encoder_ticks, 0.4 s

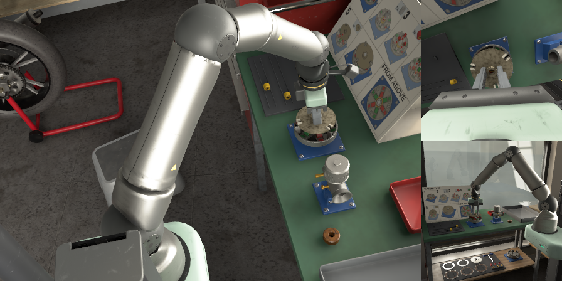R joints 54 36 0 99 -5 41 50, 358 -446 88, -1 -8 -100, -99 16 0, 25. Torso joints 492. Base. Camera -432 -190 1042, 63 2 -78, -14 -98 -14
2657,2457,2052,3178,1990,2520,2616,25,492,0,0,2048

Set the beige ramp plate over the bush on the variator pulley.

2656,2459,2050,3178,1991,2517,2621,0,492,0,0,2048
